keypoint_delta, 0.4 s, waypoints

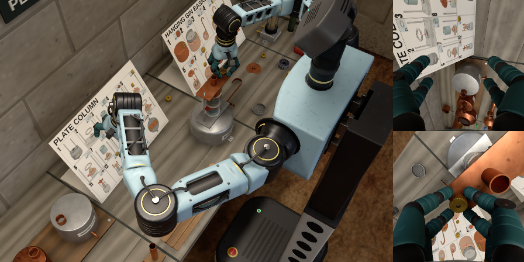R 95 1077 1014, -1 100 -1, -97 -1 -24, 13, tips 19 -15 131, 19 15 131, -19 15 131, -19 -15 131. L -245 1055 709, -32 94 14, 77 34 -54, 79, tips 19 48 131, 19 -47 131, -19 -48 131, -19 48 131. Base. Camera 1358, 0 82 58, 100 0 0

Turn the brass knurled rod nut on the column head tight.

R499500500474500521528500480t500501500i500500500m500500500r500500500 L500500500496498502503502497t500500500i500500500m500500500r500500500 B500500500
